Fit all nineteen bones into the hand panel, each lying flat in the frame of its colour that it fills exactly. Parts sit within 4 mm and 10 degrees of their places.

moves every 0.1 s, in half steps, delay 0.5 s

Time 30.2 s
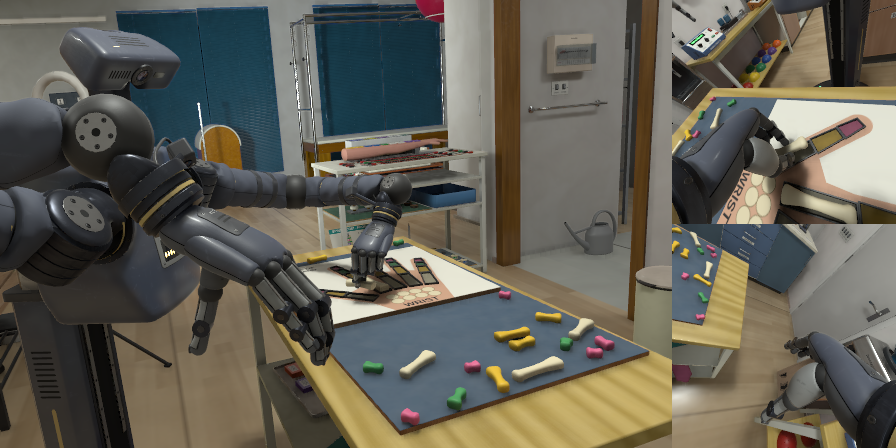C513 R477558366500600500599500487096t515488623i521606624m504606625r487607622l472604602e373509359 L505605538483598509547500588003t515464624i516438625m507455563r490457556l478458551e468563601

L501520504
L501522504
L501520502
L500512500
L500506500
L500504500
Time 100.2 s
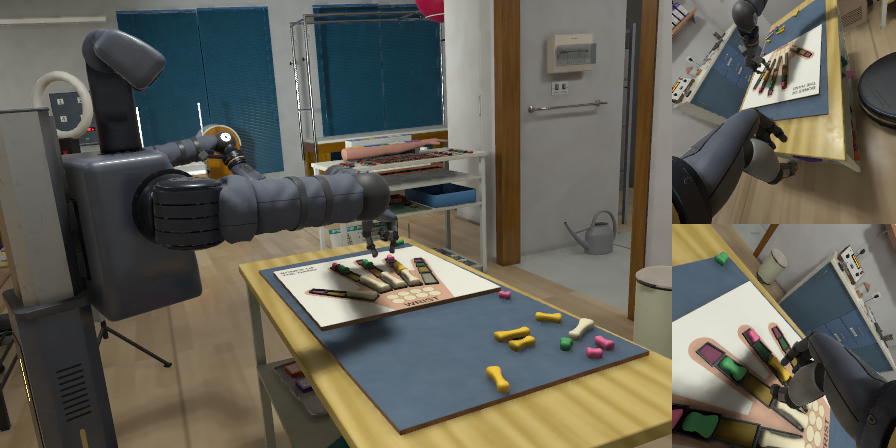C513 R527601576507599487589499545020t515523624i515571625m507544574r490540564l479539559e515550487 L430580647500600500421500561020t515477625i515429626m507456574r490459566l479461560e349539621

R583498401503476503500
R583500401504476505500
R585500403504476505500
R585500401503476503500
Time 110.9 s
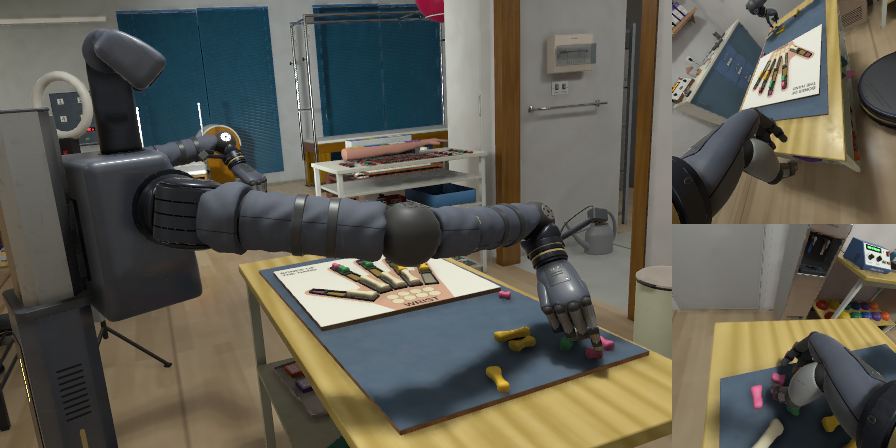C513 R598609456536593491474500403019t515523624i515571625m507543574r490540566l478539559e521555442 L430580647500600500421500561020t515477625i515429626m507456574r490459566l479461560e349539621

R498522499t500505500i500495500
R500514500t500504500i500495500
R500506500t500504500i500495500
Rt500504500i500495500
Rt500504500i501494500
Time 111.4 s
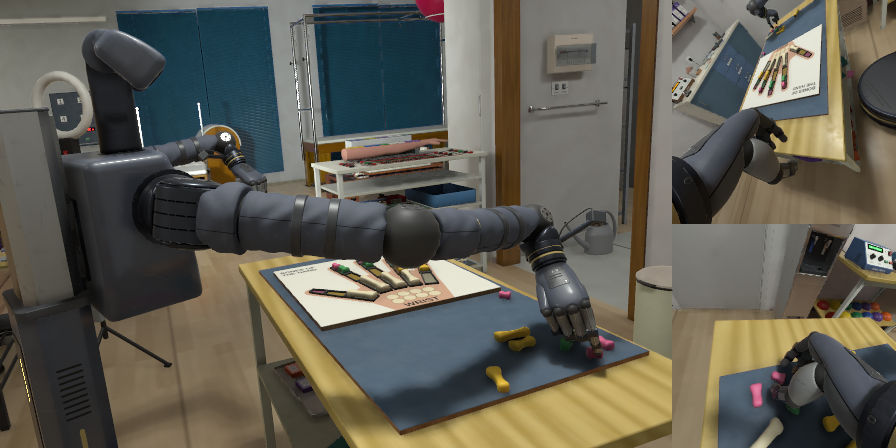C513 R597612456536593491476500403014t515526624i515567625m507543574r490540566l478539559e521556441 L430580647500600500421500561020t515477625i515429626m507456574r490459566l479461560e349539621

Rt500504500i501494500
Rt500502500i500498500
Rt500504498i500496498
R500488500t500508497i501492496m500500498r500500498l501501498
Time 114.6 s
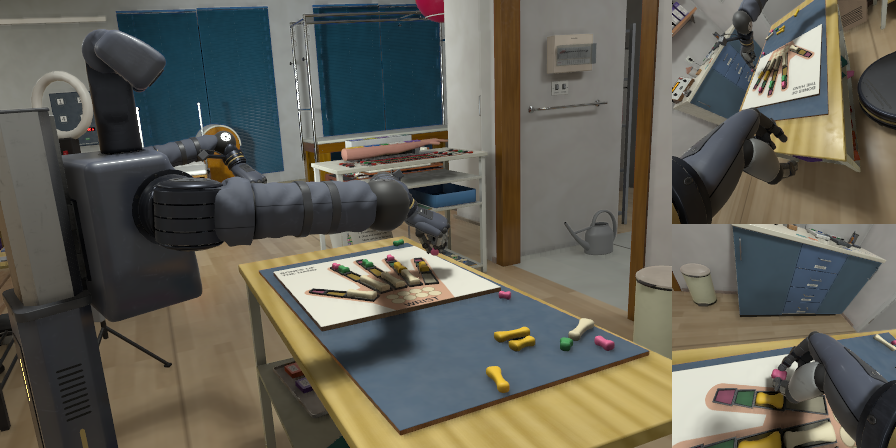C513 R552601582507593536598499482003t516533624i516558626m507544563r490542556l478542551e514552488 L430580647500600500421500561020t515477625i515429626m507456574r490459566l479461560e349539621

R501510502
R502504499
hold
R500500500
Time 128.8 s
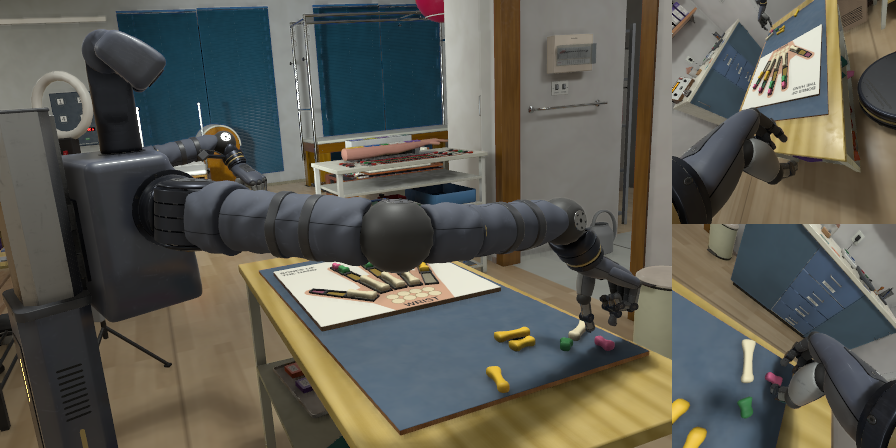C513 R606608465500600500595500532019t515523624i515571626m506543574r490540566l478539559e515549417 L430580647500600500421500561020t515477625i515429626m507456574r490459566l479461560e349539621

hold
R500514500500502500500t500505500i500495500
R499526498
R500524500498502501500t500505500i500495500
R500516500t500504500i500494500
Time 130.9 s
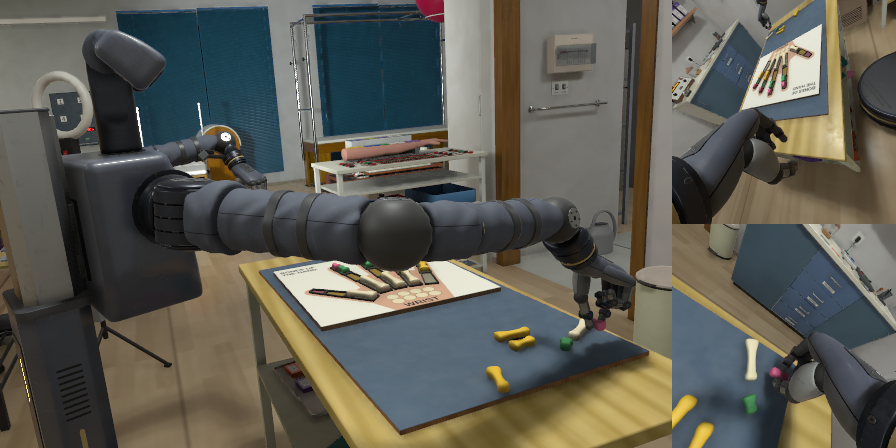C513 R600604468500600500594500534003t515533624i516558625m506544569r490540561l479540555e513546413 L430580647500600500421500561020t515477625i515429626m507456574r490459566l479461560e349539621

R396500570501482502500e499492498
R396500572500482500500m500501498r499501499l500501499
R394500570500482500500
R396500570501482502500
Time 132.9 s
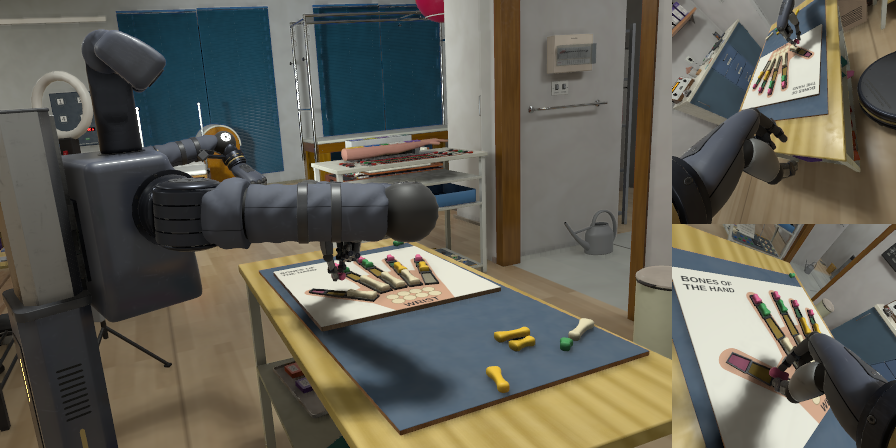C513 R489602545500600500552500585004t515533624i516558625m507545563r490542556l478542551e523549458 L430580647500600500421500561020t515477625i515429626m507456574r490459566l479461560e349539621

hold
hold
hold
hold
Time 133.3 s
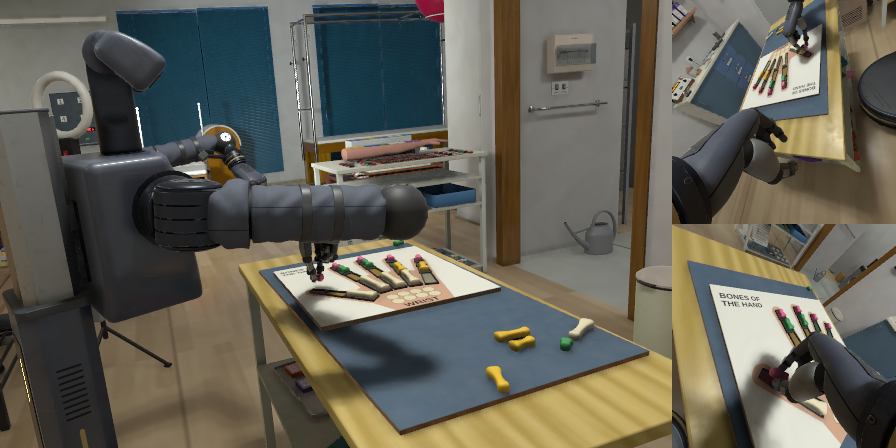C513 R480604551500600500548501588004t515533624i516558625m507545563r490542556l478542551e521552468 L430580647500600500421500561020t515477625i515429626m507456574r490459566l479461560e349539621

hold
R501510498
R503520497
R503522497
R502518499
R500514500
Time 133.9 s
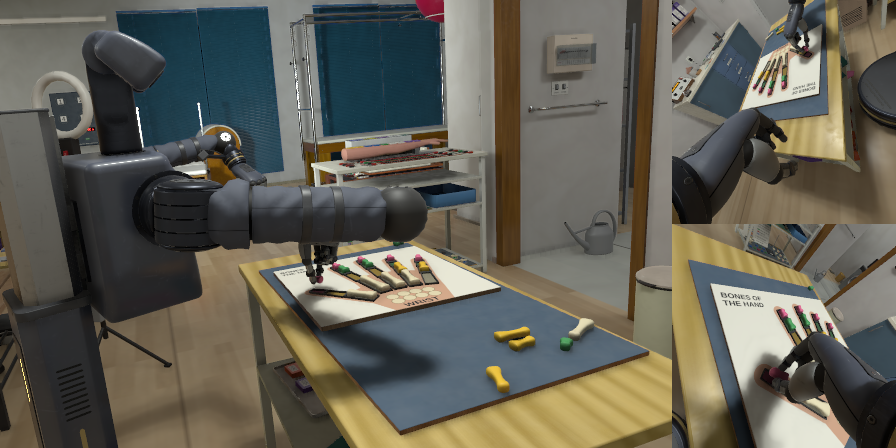C513 R480605551500600500548500588004t515533624i516558625m507545563r490542556l478542551e521553467 L430580647500600500421500561020t515477625i515429626m507456574r490459566l479461560e349539621

R500508500
hold
R500500500
hold
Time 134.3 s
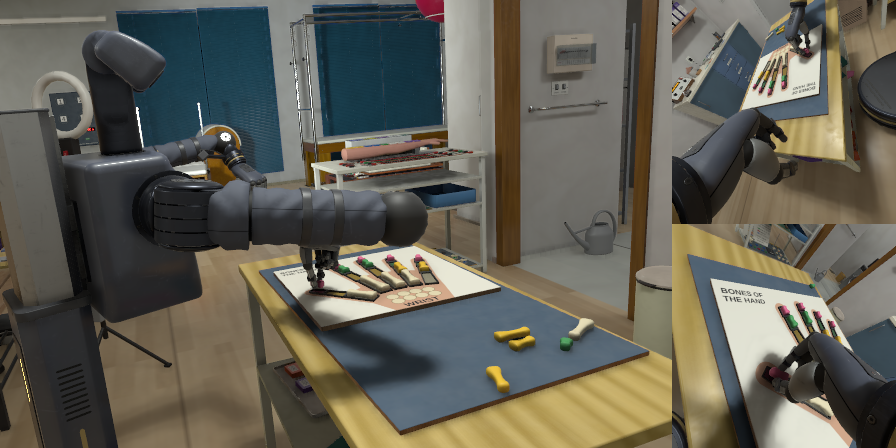C513 R481609551500600500548500588004t515533624i516558625m507545563r490542556l478542551e521556467 L430580647500600500421500561020t515477625i515429626m507456574r490459566l479461560e349539621

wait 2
Rt501506498i501495498
R500498500t500499500i500499500
Rt500498500i500501500
R500496500t500497500i500503500e501490502
R500492500t500497500i499504500
R499486498t500497500
R499478498t500499500i499504500m500498503r500500503l500499503
R501470498m500497505r500499504
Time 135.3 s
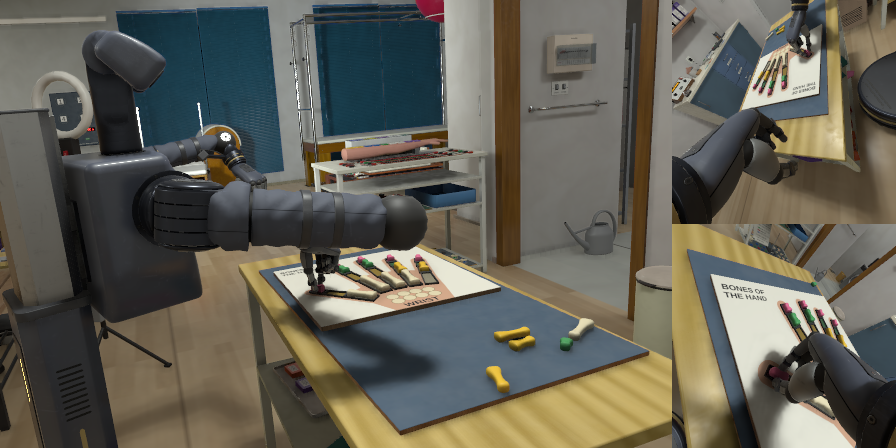C513 R481610551500600500548500588005t515532624i516559625m507545563r490542556l478542551e521556467 L430580647500600500421500561020t515477625i515429626m507456574r490459566l479461560e349539621

R510472491499498498500m500499507r500497505l501498506
R523478480499494498500m500500504r500499505l500499503
R543484464500488500500m500500503r500500504
R565488447500482500500m500500502r500501503l500500502
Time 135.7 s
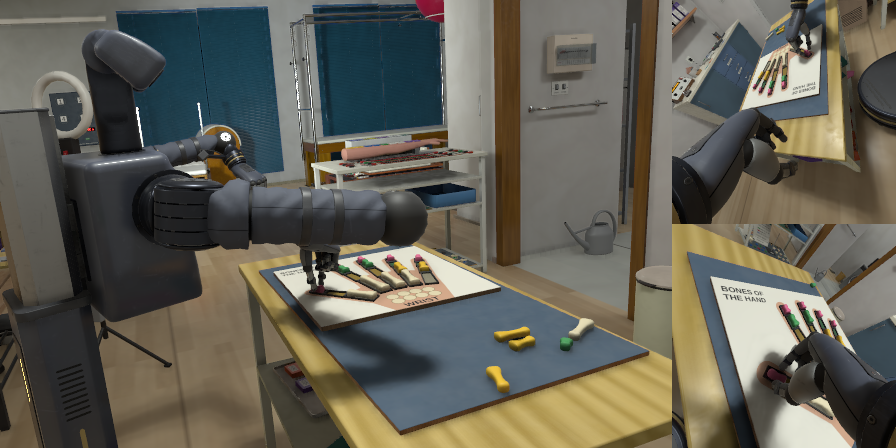C513 R481608551500600500548500588011t515528624i515563625m507545563r490542556l478542551e521554467 L430580647500600500421500561020t515477625i515429626m507456574r490459566l479461560e349539621

R581492431500478500500m500500502r500500502e500478364
R589496422500476500500m500500502r500500502e486478360
R592498419500474500500m499500502l501500502e475480363
R594500419500474500500
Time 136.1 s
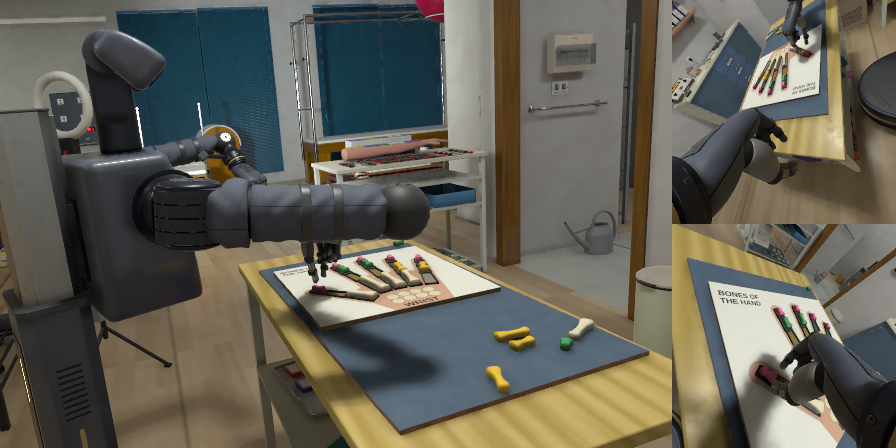C513 R484602548501600500545500589011t515528624i515565625m507543570r490540562l478540556e523550458 L430580647500600500421500561020t515477625i515429626m507456574r490459566l479461560e349539621

R595500421500474500500m500501502
R595500421500472500500
R594500419500472500500m500501501
R592500419500474500500
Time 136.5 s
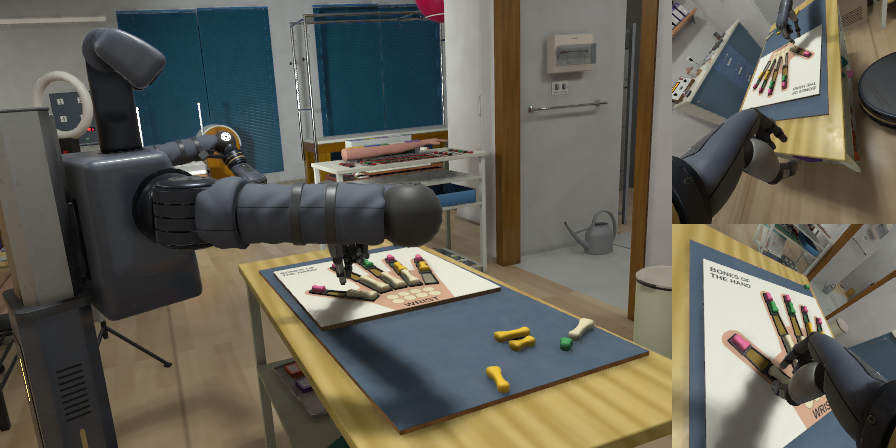C513 R502601532501600500529500596010t515528624i515565625m507542572r490540565l478539558e519546429 L430580647500600500421500561020t515477625i515429626m507456574r490459566l479461560e349539621

R593500421500472500500
R593500421498472499500
R593500421498472499500e499496496
R592502419500472500500
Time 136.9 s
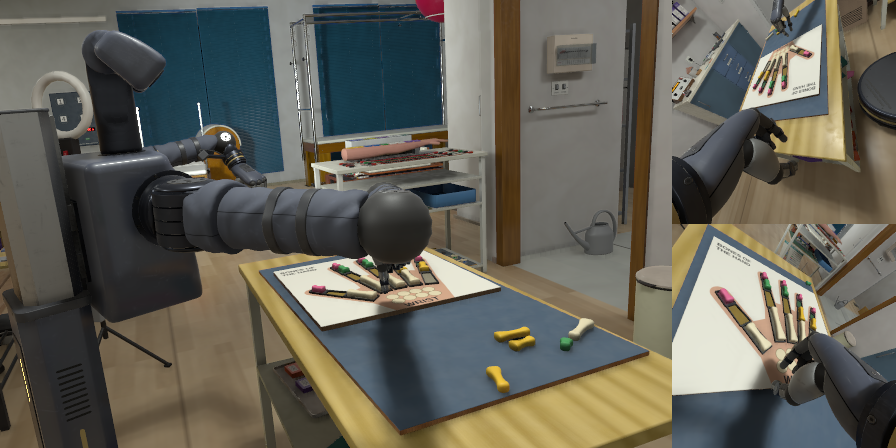C513 R523601514500600500510500600011t515528624i515565625m507543574r490541566l479539559e511545410 L430580647500600500421500561020t515477625i515429626m507456574r490459566l479461560e349539621

R593504421500474500500
R591508422499474498500
R585514430499476498500
R572520440499480498500
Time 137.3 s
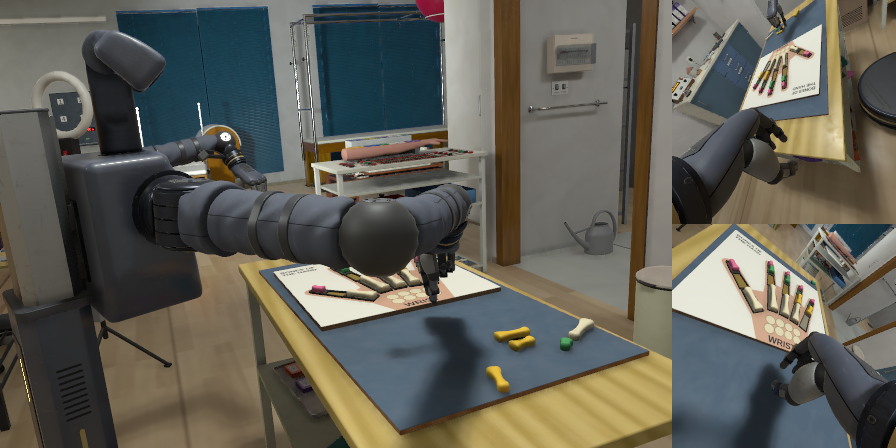C513 R544601496500600500490500599011t515528624i515565625m506543574r490541566l479539559e508545405 L430580647500600500421500561020t515477625i515429626m507456574r490459566l479461560e349539621

R550528458498486499500
R532532474498490499500
R515524487
R505512496e504498507
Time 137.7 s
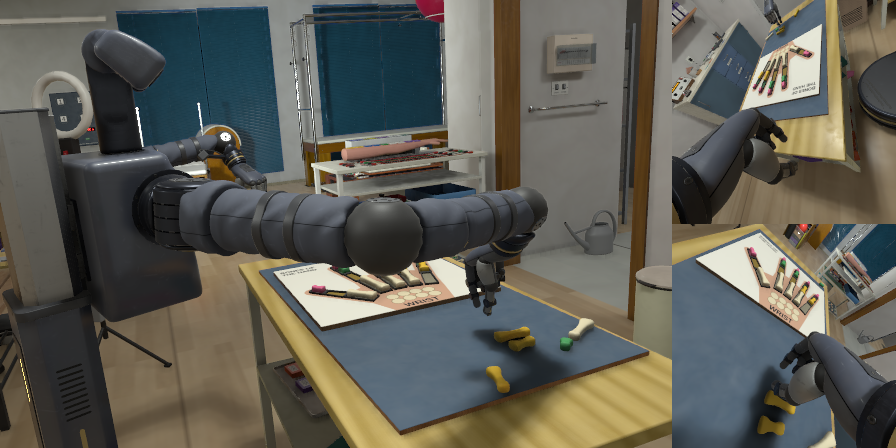C513 R563602478500600501470499595011t515528624i515565625m506543574r490541566l479539559e512547411 L430580647500600500421500561020t515477625i515429626m507456574r490459566l479461560e349539621

R500506500e503494503
hold
hold
hold
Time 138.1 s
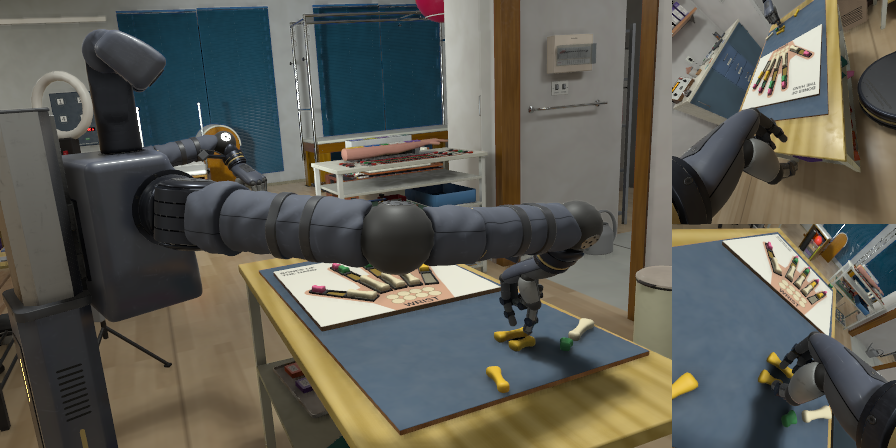C513 R573608470500600501461499592011t515528624i515565625m506543574r490541566l479539559e515550418 L430580647500600500421500561020t515477625i515429626m507456574r490459566l479461560e349539621

hold
hold
R500512500
R500522500501502502500
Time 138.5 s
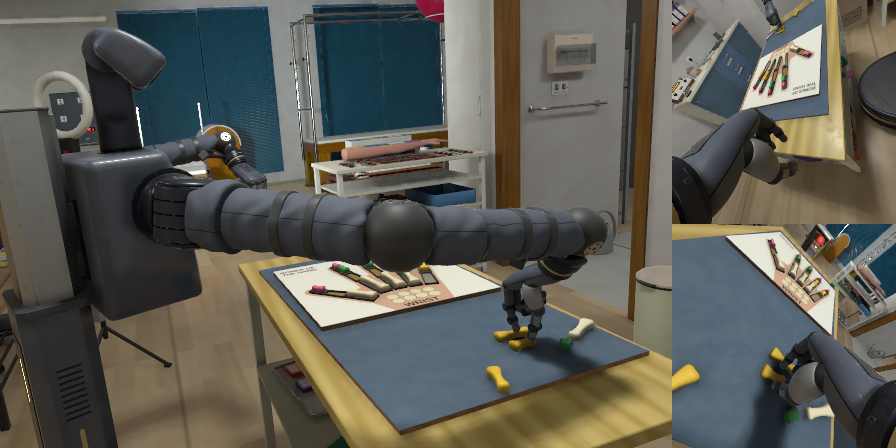C513 R573609470500600500461500592011t515528624i515565625m506543574r490541566l479539559e515549419 L430580647500600500421500561020t515477625i515429626m507456574r490459566l479461560e349538621

R500522500
R500516500
hold
hold
hold
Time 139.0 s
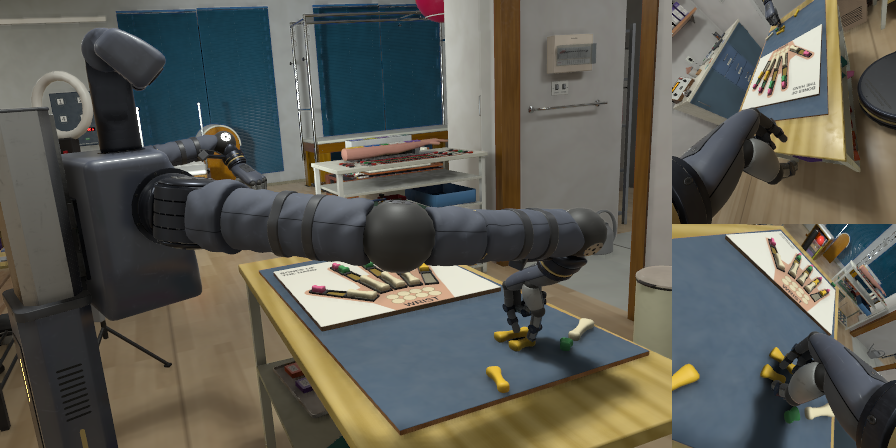C513 R573611470500600500461500592011t515528624i515565625m506543574r490541566l479539559e516550419 L430580647500600500421500561020t515477625i515429626m507456574r490459566l479461560e349538621

Rt500505500i501495500
hold
Ri500495500
Rt500504500i500495500
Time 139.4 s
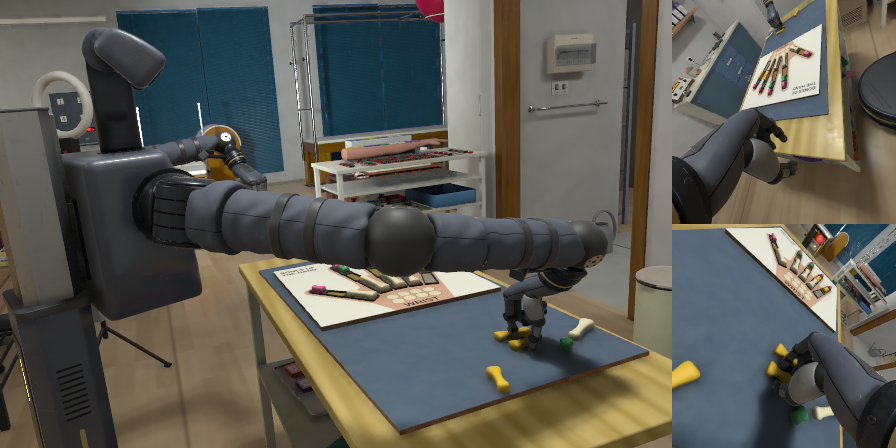C513 R573614470500600501462499592011t515528624i515565625m506543574r490541566l479539559e516551420 L430580647500600500421500561020t515477625i515429626m507456574r490459566l479461560e349538621

Rt499500500i500499500
Rt500504499i501495499
Rt500508497i501492497m500500497r500500497l500500498
Rt501511496i501489496
R498494499498500499500m500500497r500500497l501500497
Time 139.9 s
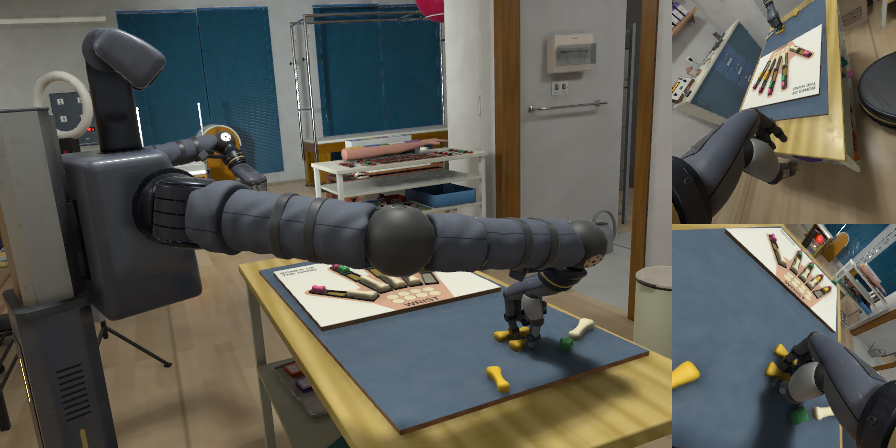C513 R573614470500600501462499592005t515533624i516561626m506543574r490541566l479539559e516551420 L430580647500600500421500561020t515477625i515429626m507456574r490459566l479461560e349538621

R498480499t502512497i502489497m500500497r500500497
R493464504500494500500m500500497r500500497l501501498
R485454513500488500500m500500497r500500497l500500498
R468456531500474500500
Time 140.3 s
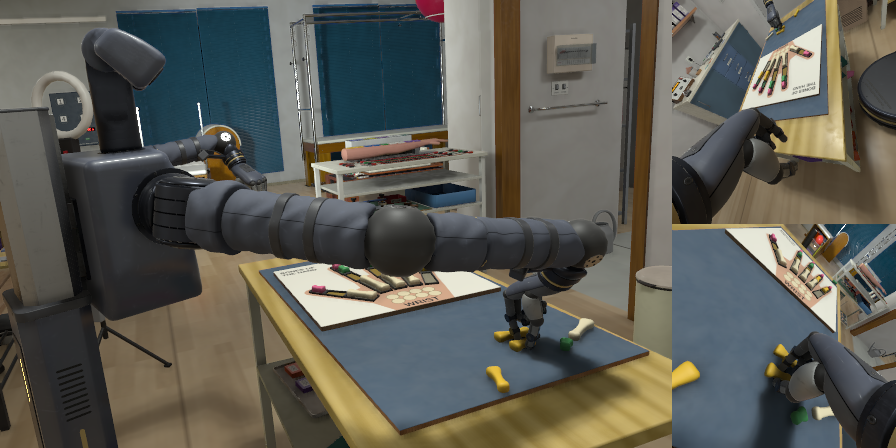C513 R573614470500600501462499592003t515533624i516559625m506543572r490541564l479540558e516551420 L430580647500600500421500561020t515477625i515429626m507456574r490459566l479461560e349538621

R446464550500458500500t501511497i502489496m500500497r500500497l500500498
R426474567500444500500e511488522
R413484577500434500500e514488533
R406492583500428500500i501489496m500500497r500501498l500501498
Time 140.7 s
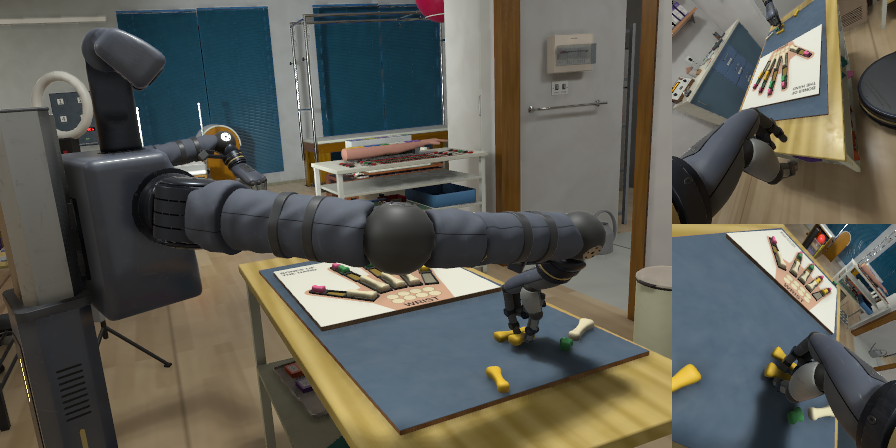C513 R572608470500600500459500591002t515534624i516559626m506544569r490540561l479540555e515549418 L430580647500600500421500561020t515477625i515429626m507456574r490459566l479461560e349538621

R406498583498428501500
R406502583499428502500
R405500586501426502500m500501499r499501499l500501499e518498580
R405500586500426500500
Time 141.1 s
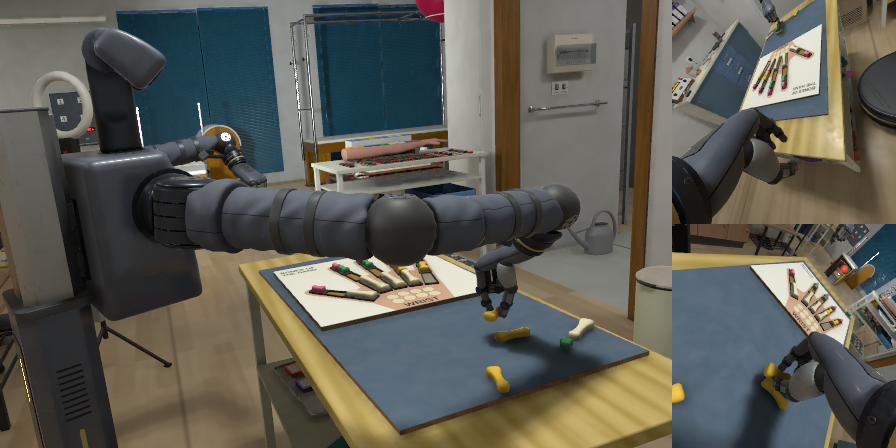C513 R559601482501600500430501571002t515534624i517559626m506544566r490540558l479540553e517546422 L430580647500600500421500561020t515477625i515429626m507456574r490459566l479461560e349539621

R404498584500428500500
R404500584501428502500
R406500583501428502500e495500614
R406500583501428502500e486490617
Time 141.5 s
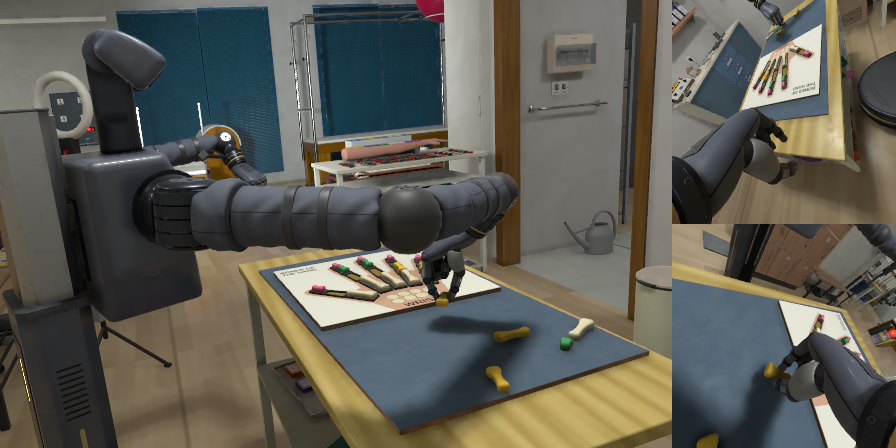C513 R539601501501600500403501523003t515534624i516559625m506544563r490541557l478541551e522547437 L430580647500600500421500561020t515477625i515429626m507456574r490459566l479461560e349539621

R405500586500428500500e475472625
R409504580500432500500e463462624
R421506570500440500500e456460610
R439510554500454500500e459472584
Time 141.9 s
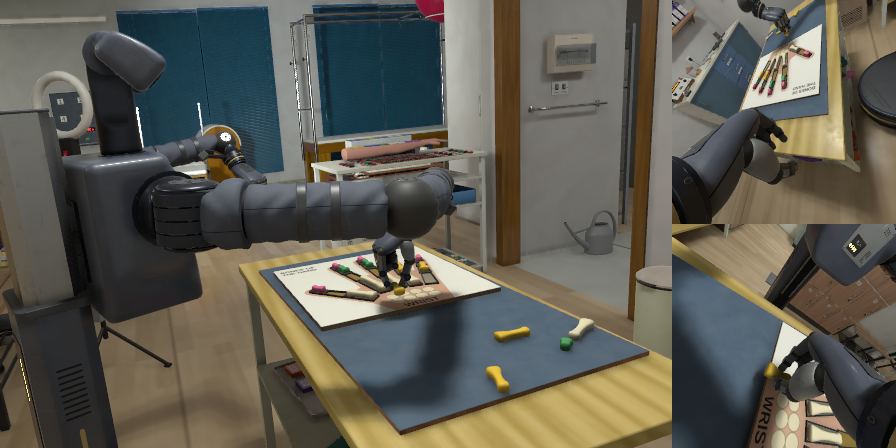C513 R518601520501600500406501467003t515534624i516559625m507545563r490542556l478542551e523547460 L430580647500600500421500561020t515477625i515429626m507456574r490459566l479461560e349539621

R460514533502470499500e471490555
R480514517502484501500
R494512506501494502500
R498508501
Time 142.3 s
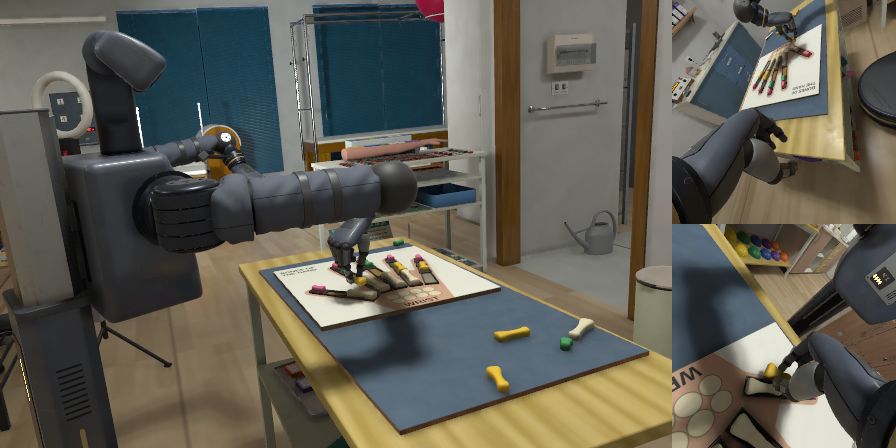C513 R498601539500600500436500423003t515534624i516559625m507545563r490542556l478542551e515540487 L430580647500600500421500561020t515477625i515429626m507456574r490459566l479461560e349539621

hold
hold
hold
hold
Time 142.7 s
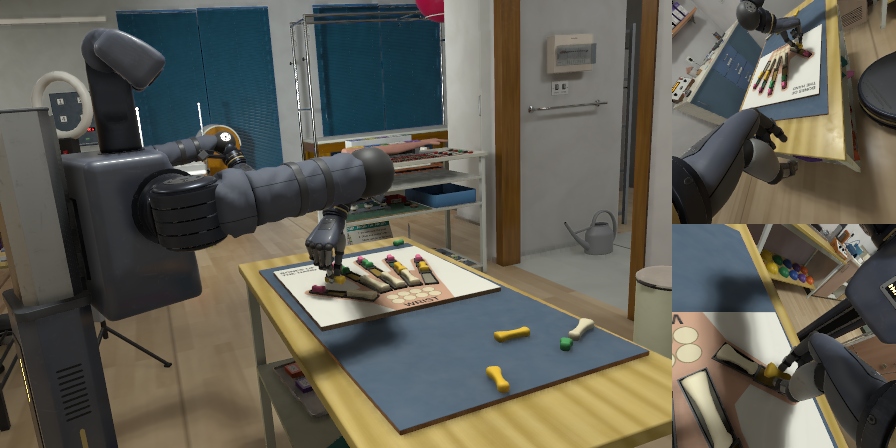C513 R490604546500600501453501412003t515534624i516559625m507545563r490542556l478542551e511540495 L430580647500600500421500561020t515477625i515429626m507456574r490459566l479461560e349539621

hold
R502510499499504498500
R504520499499506498500
R502522499
R500518500500502500500
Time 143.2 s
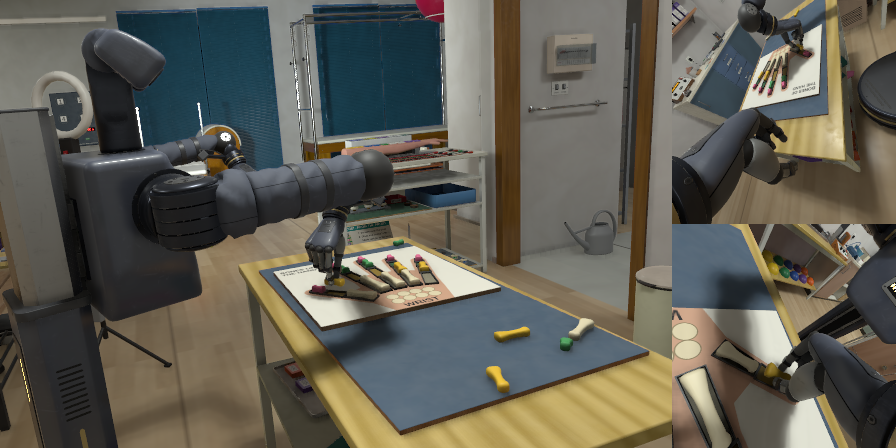C513 R490605546500600501453500412003t515534624i516559625m507545563r490542556l478542551e511540495 L430580647500600500421500561020t515477625i515429626m507456574r490459566l479461560e349539621

R500514500
R500508500
hold
hold
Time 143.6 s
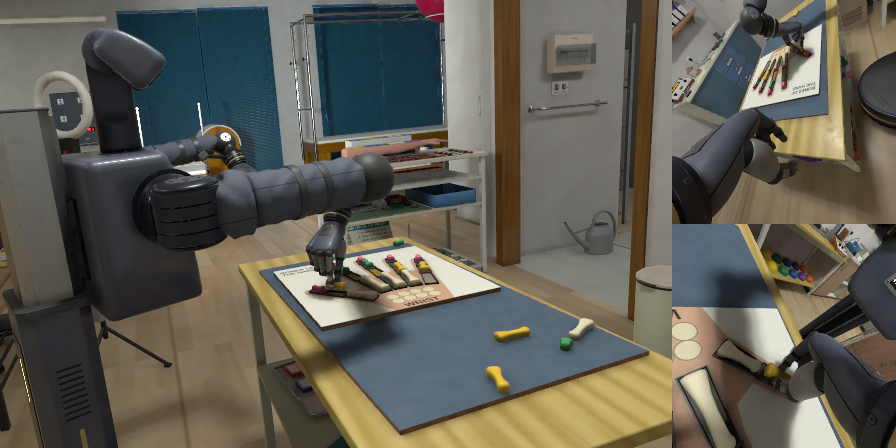C513 R491608546500600500450500413003t515534624i516559625m507545563r490542556l478542551e511542495 L430580647500600500421500561020t515477625i515429626m507456574r490459566l479461560e349539621

hold
hold
hold
Rt501506498i501495498r500501500
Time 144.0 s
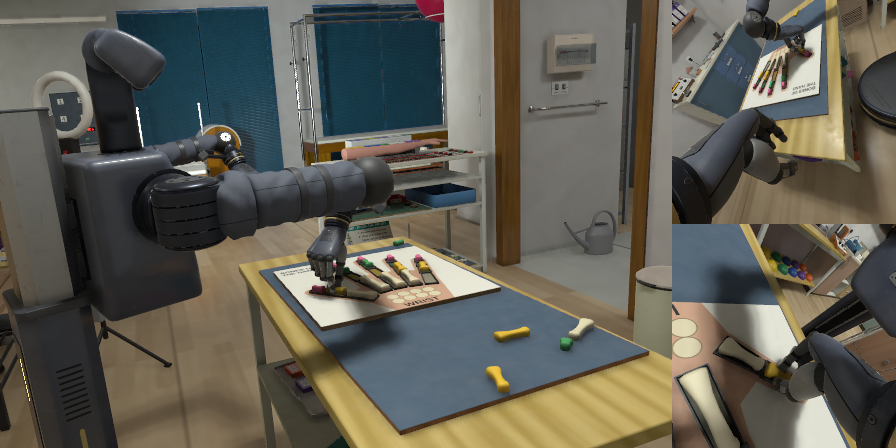C513 R491610546501600500450500413003t515534624i516559625m507545563r490542556l478542551e511543495 L430580647500600500421500561020t515477625i515429626m507456574r490459566l479461560e349539621

R500500500t500501500i500500501r500500499
R500498500t500498500i500501500r500499500
R500496500t500497500i499503500r500499500
R500492500t500496500i499503499
R500486500t500493500i499508500m500500502r500500502l500499501
R500478500t500492500i500509500m500497504r500501504l501497503
R501472498m500499507r500499505l501498505
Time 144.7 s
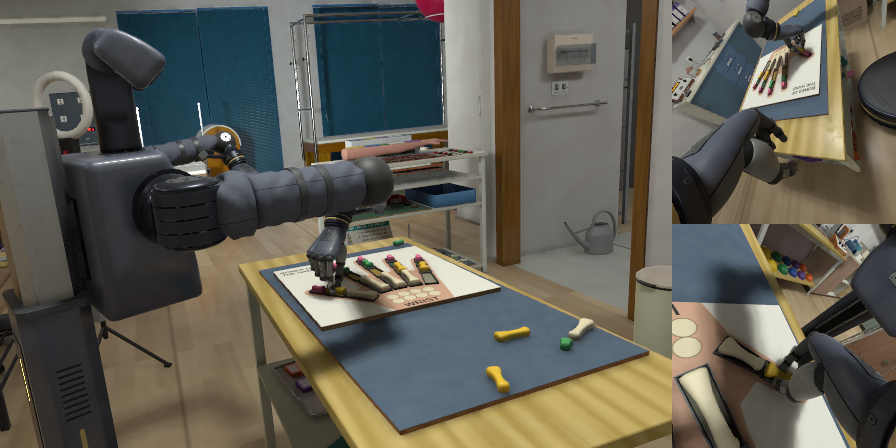C513 R491610546500600500450500413005t515533625i516560626m507545563r490542556l478542551e511543495 L430580647500600500421500561020t515477625i515429626m507456574r490459566l479461560e349539621

R507472488500504500500i500503500m500500506
R515478474500508500500m500500506r500499506l500500502e516480470
R531484451500514500500m500500505l500500502e527478446
R545488430500520500500m500500502
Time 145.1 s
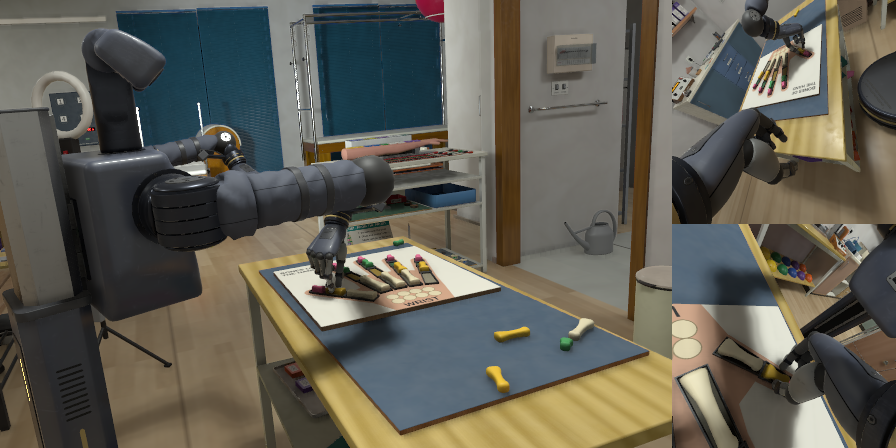C513 R490608546500600500450500413013t515527625i515566626m507545564r490541557l478541551e511542495 L430580647500600500421500561020t515477625i515429626m507456574r490459566l479461560e349539621

R557492412500524500500m500501502l500500502
R564496401500528500500r500500501e535498389
R565500397500530500500l500500502e526492385
R565500397498530501500
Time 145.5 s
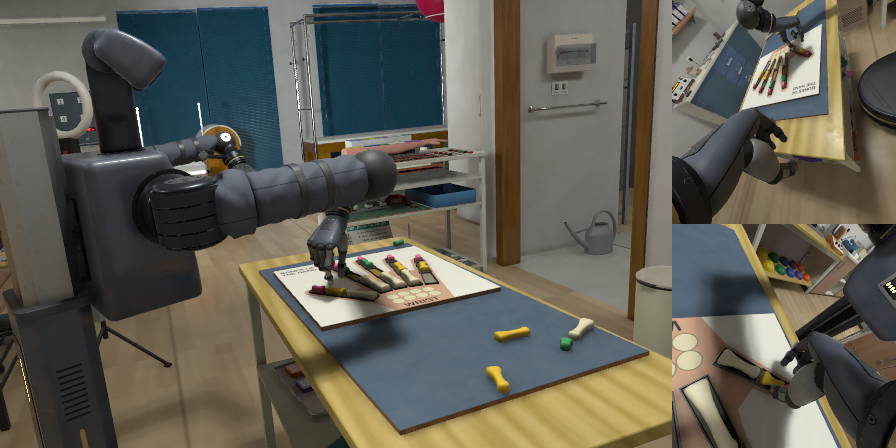C513 R493602542501600500446501416019t515523624i515571626m507543572r490540563l478539556e515538488 L430580647500600500421500561020t515477625i515429626m507456574r490459566l479461560e349539621

R563500397498530501500l501500501
R565500398500528500500l501500501e498500392
R565500398500528500500e491502396
R565498397498530501500e485504404 Le502502501
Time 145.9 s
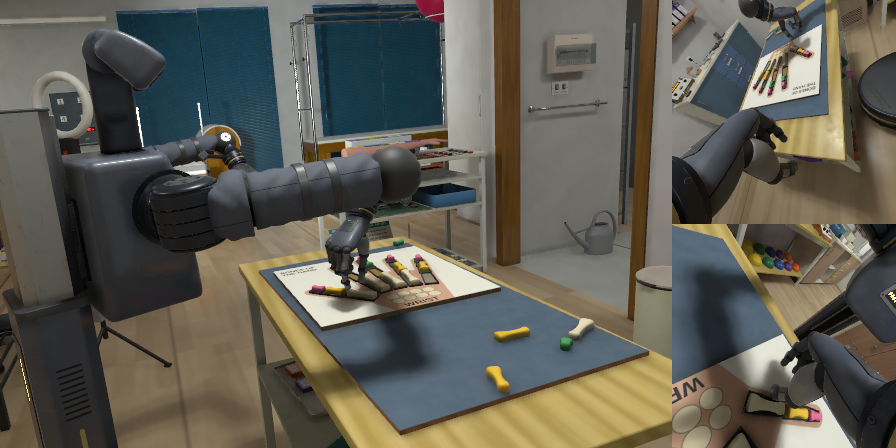C513 R505601522501600501431501428020t515523624i515571626m507544574r490540566l478539558e522536463 L430580647500600500421500561020t515477625i515429626m507456574r490459566l479461560e349539621

R565500397498530501500e479502410
R565500398500528500500e478508423
R565500398500528500500e477508432
R565502397498530499500e475506439
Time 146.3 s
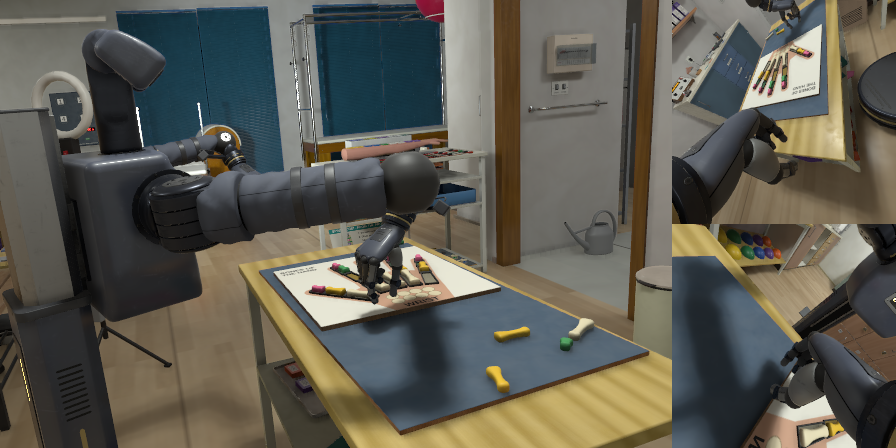C513 R519601498501600501416501445020t515523624i515571626m507544574r490540566l479539559e522537439 L430580647500600500421500561020t515477625i515429626m507456574r490459566l479461560e349538621

R565502398498530499500e476506449
R564506401500528500500e483506464
R558514409500526500500
R549520422498522499500
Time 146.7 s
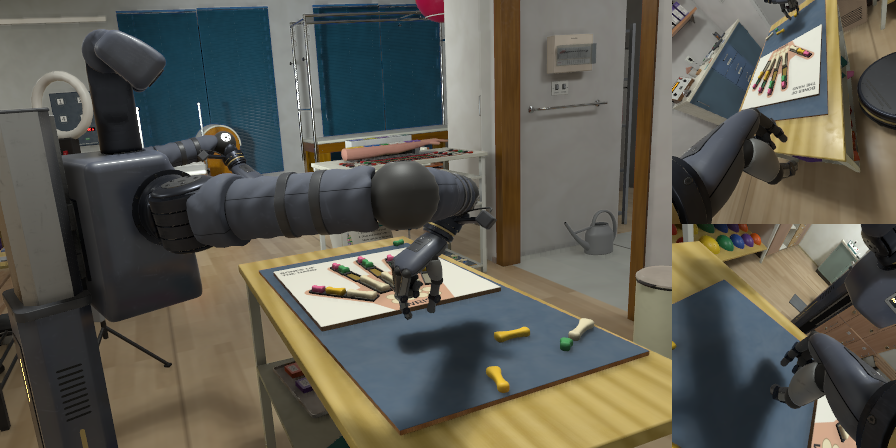C513 R533601475500600501406500465020t515523624i515571626m507544574r490540566l479539560e516538421 L430580647500600500421500561020t515477625i515429626m507456574r490459566l479461560e349539621

R534528446498514499500
R520532469499508498500
R510524486499504498500
R503512495
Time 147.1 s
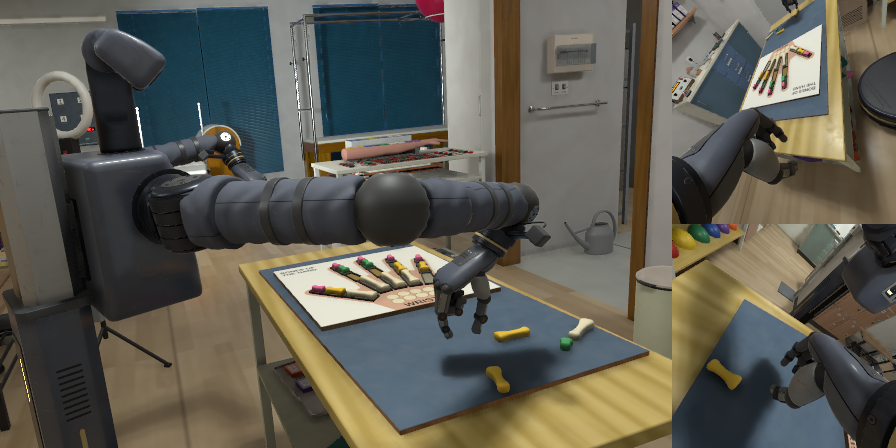C513 R547602453500600501401500487020t515523624i515571626m507544574r490540566l479539560e512540412 L430580647500600500421500561020t515477625i515429626m507456574r490459566l479461560e349539621

R500504500
hold
hold
hold
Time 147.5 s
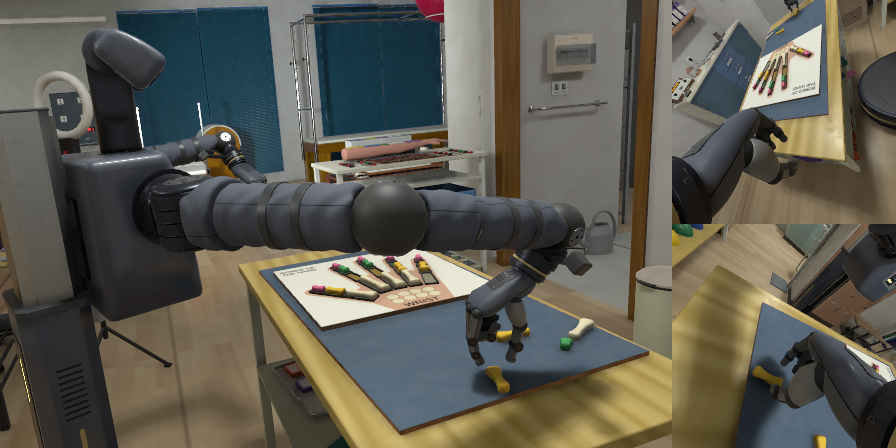C513 R554608442500600500400500498020t515523624i515571626m507544574r490540566l479539560e512542412 L430580647500600500421500561020t515477625i515429626m507456574r490459566l479461560e349539621

hold
R498512501501502502500t500505500i500494500
R498524501
R500524500t500505500i500494500
R500514500t500505500i500494500
R500506500t500504500i500494500
